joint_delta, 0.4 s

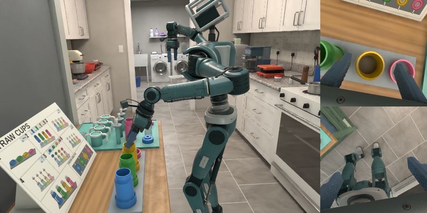R joints 128 46 -92 121 -55 98 -104, 316 -156 371, 0 0 -100, 0 -100 0, 110. L joints 96 133 -106 119 -107 53 15, 230 601 135, 45 22 -87, 43 -90 -1, 72. Torso joints 472. Base. Camera -205 1281 522, 38 -87 -30, -92 -39 -3

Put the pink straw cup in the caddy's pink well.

L472390587576512661669500 B500500500
